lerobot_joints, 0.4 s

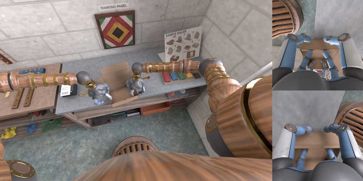R joints 44 66 -111 104 63 -74 -75, 581 -116 858, -1 7 -100, -80 60 5, 65, tips 0 -42 179, 42 0 179, -1 43 179, -51 -2 180. L joints 47 85 -122 117 71 -53 -52, 546 141 911, 3 -19 -98, 61 78 -14, 65, tips 0 42 179, 42 0 178, 0 -42 179, -42 0 179. Torso joints 465. Base. Camera 100 -15 1694, 49 -11 -86, -22 -97 0
{"right_j1.pos": 43.6, "right_j2.pos": 66.3, "right_j3.pos": -110.8, "right_j4.pos": 104.2, "right_j5.pos": 63.2, "right_j6.pos": -74.1, "right_j7.pos": -75.1, "right_grip.pos": 33, "right_thumb_x.pos": 0.0, "right_thumb_y.pos": -42.4, "right_thumb_z.pos": 178.6, "right_index_x.pos": 42.2, "right_index_y.pos": 0.1, "right_index_z.pos": 178.9, "right_middle_x.pos": -0.9, "right_middle_y.pos": 42.6, "right_middle_z.pos": 178.7, "right_ring_x.pos": -51.2, "right_ring_y.pos": -1.5, "right_ring_z.pos": 180.3, "left_j1.pos": 46.6, "left_j2.pos": 85.2, "left_j3.pos": -122.4, "left_j4.pos": 116.7, "left_j5.pos": 70.6, "left_j6.pos": -52.8, "left_j7.pos": -51.5, "left_grip.pos": 33, "left_thumb_x.pos": 0.0, "left_thumb_y.pos": 42.0, "left_thumb_z.pos": 178.9, "left_index_x.pos": 41.7, "left_index_y.pos": 0.5, "left_index_z.pos": 178.5, "left_middle_x.pos": -0.1, "left_middle_y.pos": -42.3, "left_middle_z.pos": 178.7, "left_ring_x.pos": -42.3, "left_ring_y.pos": -0.2, "left_ring_z.pos": 178.8, "t1.pos": 465.5, "forward.pos": 0.0, "left.pos": 0.0, "turn_left.pos": 0.0}

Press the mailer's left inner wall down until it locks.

{"right_j1.pos": 44.8, "right_j2.pos": 66.1, "right_j3.pos": -110.4, "right_j4.pos": 104.3, "right_j5.pos": 64.3, "right_j6.pos": -73.1, "right_j7.pos": -76.7, "right_grip.pos": 33, "right_thumb_x.pos": 0.0, "right_thumb_y.pos": -42.9, "right_thumb_z.pos": 178.5, "right_index_x.pos": 41.5, "right_index_y.pos": 0.1, "right_index_z.pos": 178.9, "right_middle_x.pos": 1.1, "right_middle_y.pos": 42.9, "right_middle_z.pos": 178.8, "right_ring_x.pos": -42.7, "right_ring_y.pos": -0.4, "right_ring_z.pos": 178.7, "left_j1.pos": 45.5, "left_j2.pos": 84.7, "left_j3.pos": -123.0, "left_j4.pos": 115.7, "left_j5.pos": 70.2, "left_j6.pos": -53.5, "left_j7.pos": -50.9, "left_grip.pos": 34, "left_thumb_x.pos": 0.0, "left_thumb_y.pos": 42.0, "left_thumb_z.pos": 179.0, "left_index_x.pos": 41.5, "left_index_y.pos": 0.2, "left_index_z.pos": 178.2, "left_middle_x.pos": -2.1, "left_middle_y.pos": -44.3, "left_middle_z.pos": 180.6, "left_ring_x.pos": -45.3, "left_ring_y.pos": -1.6, "left_ring_z.pos": 180.8, "t1.pos": 464.6, "forward.pos": 0.1, "left.pos": -0.1, "turn_left.pos": 0.0}
